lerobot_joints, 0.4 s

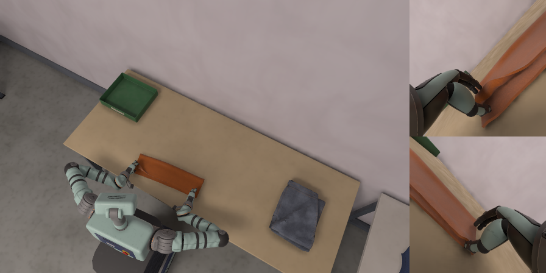R joints 48 72 -82 138 8 -90 131, 430 -222 833, 45 1 -89, 89 0 45, 36, tips 13 15 105, 17 63 105, 4 63 105. L joints 47 70 -80 135 9 -90 129, 440 219 828, 45 1 -89, -89 0 -45, 36, tips 13 -15 105, 18 -64 105, 3 -64 105. Torso joints 218. Base. Camera -15 -466 2741, 41 16 -90, 40 -92 2
{"right_j1.pos": 48.3, "right_j2.pos": 72.2, "right_j3.pos": -82.1, "right_j4.pos": 137.5, "right_j5.pos": 7.7, "right_j6.pos": -90.3, "right_j7.pos": 131.5, "right_grip.pos": 45, "right_thumb_x.pos": 12.7, "right_thumb_y.pos": 14.5, "right_thumb_z.pos": 104.7, "right_index_x.pos": 17.3, "right_index_y.pos": 63.4, "right_index_z.pos": 105.4, "right_middle_x.pos": 3.7, "right_middle_y.pos": 63.4, "right_middle_z.pos": 105.1, "left_j1.pos": 47.4, "left_j2.pos": 70.0, "left_j3.pos": -79.6, "left_j4.pos": 135.2, "left_j5.pos": 9.2, "left_j6.pos": -90.3, "left_j7.pos": 129.3, "left_grip.pos": 45, "left_thumb_x.pos": 12.7, "left_thumb_y.pos": -14.9, "left_thumb_z.pos": 104.8, "left_index_x.pos": 18.1, "left_index_y.pos": -63.8, "left_index_z.pos": 105.5, "left_middle_x.pos": 3.2, "left_middle_y.pos": -63.9, "left_middle_z.pos": 105.3, "t1.pos": 218.4, "forward.pos": 0.0, "left.pos": 0.0, "turn_left.pos": 0.0}

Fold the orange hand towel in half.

{"right_j1.pos": 53.3, "right_j2.pos": 81.9, "right_j3.pos": -79.3, "right_j4.pos": 142.8, "right_j5.pos": 17.4, "right_j6.pos": -83.9, "right_j7.pos": 127.1, "right_grip.pos": 46, "right_thumb_x.pos": 12.8, "right_thumb_y.pos": 14.7, "right_thumb_z.pos": 104.7, "right_index_x.pos": 17.6, "right_index_y.pos": 63.9, "right_index_z.pos": 105.3, "right_middle_x.pos": 3.7, "right_middle_y.pos": 63.4, "right_middle_z.pos": 105.0, "left_j1.pos": 51.5, "left_j2.pos": 71.0, "left_j3.pos": -79.7, "left_j4.pos": 135.1, "left_j5.pos": 18.6, "left_j6.pos": -88.4, "left_j7.pos": 126.8, "left_grip.pos": 70, "left_thumb_x.pos": 12.7, "left_thumb_y.pos": -3.8, "left_thumb_z.pos": 104.9, "left_index_x.pos": 18.1, "left_index_y.pos": -72.4, "left_index_z.pos": 105.5, "left_middle_x.pos": 3.2, "left_middle_y.pos": -73.2, "left_middle_z.pos": 105.4, "t1.pos": 218.8, "forward.pos": -0.1, "left.pos": 0.0, "turn_left.pos": 0.0}
